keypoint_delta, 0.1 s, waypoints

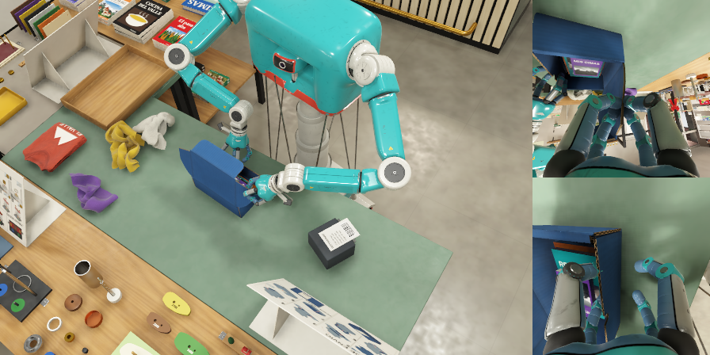R -241 1455 1092, -22 94 -26, 97 25 8, 53, tips 0 -34 123, 33 0 123, 0 33 123, -34 0 123. L -171 1338 857, -73 66 18, 21 47 -86, 5, tips 0 10 120, 6 0 119, 0 -8 121, -8 0 120. Base. Camera 1501, -7 82 57, 100 8 0

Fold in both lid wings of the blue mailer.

R514500507504501502495499500t500500500i501500500m500500500r500500499 L500502498501498511505503503t500484489i477498480m500525481r528498475 B501500500
